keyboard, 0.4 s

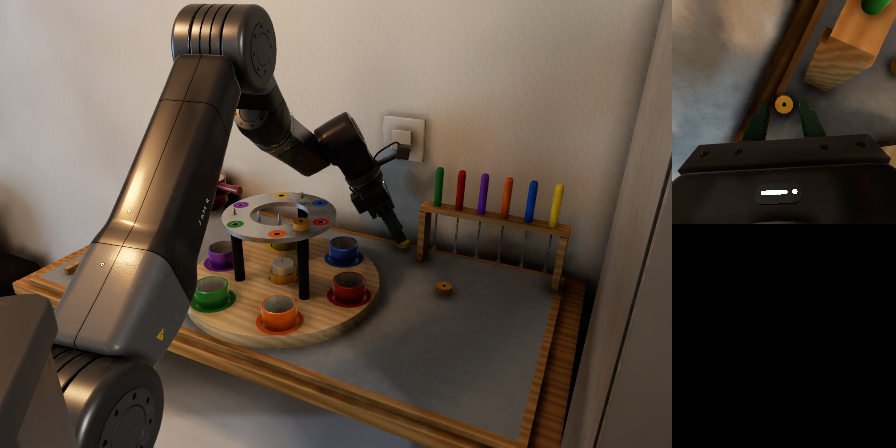R 119 462 959, 50 87 3, 5 0 -100, 40. Base. Camera 511, 0 42 91, 100 1 0

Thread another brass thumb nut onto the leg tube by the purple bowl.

> d9 f15 w1
